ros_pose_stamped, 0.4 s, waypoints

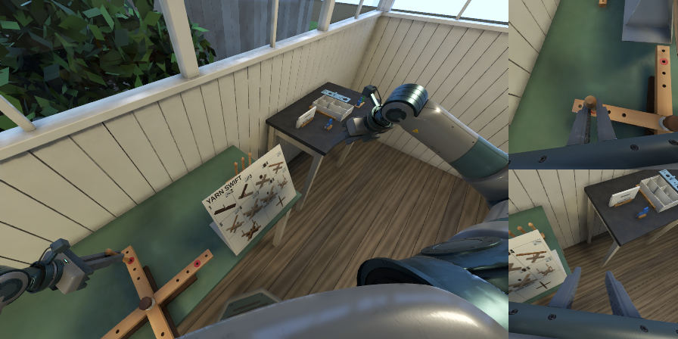R 533 -478 360, 49 -5 -87, -9 -100 0, 50. L 418 383 148, 36 -35 -86, -70 -72 -1, 11. Base. Head -16 50. Camera 128 -21 805, 62 -18 -76, -27 -96 0
right_pose: {position: {x: 0.5334, y: -0.4778, z: 0.3600}, orientation: {x: 0.966, y: -0.042, z: 0.256, w: 0.014}}
right_gripper: {position: 0.0497}
left_pose: {position: {x: 0.4179, y: 0.3835, z: 0.1481}, orientation: {x: 0.894, y: -0.364, z: 0.243, w: 0.095}}
left_gripper: {position: 0.0113}
base: {forward: 0.0000, left: 0.0000, turn_left: 0.000}
head: {pan: -0.277, tilt: 0.864}

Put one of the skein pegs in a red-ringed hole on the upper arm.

right_pose: {position: {x: 0.5334, y: -0.4777, z: 0.3600}, orientation: {x: 0.966, y: -0.042, z: 0.256, w: 0.013}}
left_pose: {position: {x: 0.4234, y: 0.3820, z: 0.1414}, orientation: {x: 0.895, y: -0.364, z: 0.238, w: 0.096}}
left_gripper: {position: 0.0004}
base: {forward: 0.0000, left: 0.0001, turn_left: 0.000}
